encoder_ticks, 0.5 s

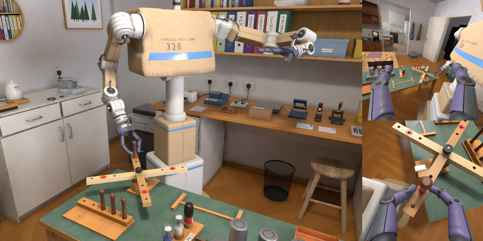R joints -56 -1 14 109 -22 -13 83, 127 -290 119, 61 12 -78, 24 -97 4, 25, tips 0 -20 146, 0 21 146. L joints 53 64 -38 76 -84 65 122, 374 294 556, 2 -100 -7, -97 -3 22, 126, tips 0 75 146, 0 -74 147. Torso joints 716. Base. Camera 1204 -711 666, -80 50 -33, 53 85 1
1407,2034,2210,3285,1798,1896,2991,25,0,-20,146,0,21,146,2656,2771,1614,2907,1097,2790,3435,126,0,75,146,0,-74,147,716,0,0,2048

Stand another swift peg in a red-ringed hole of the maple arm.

1362,2034,2220,3338,1787,1892,3009,56,0,-37,146,0,36,147,2655,2771,1615,2908,1097,2790,3435,126,0,75,146,0,-74,147,716,0,0,2048
